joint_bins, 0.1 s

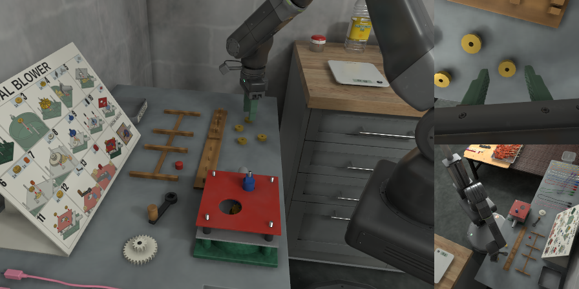R joints 9 50 85 0 46 -55, 560 -149 36, -1 0 -100, 71 -70 -1, 50. Torso joints 472. Base. Camera 145 662 514, 46 -70 -55, -82 -57 3

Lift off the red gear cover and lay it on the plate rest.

128 120 126 128 138 131 116 128 128 128 128
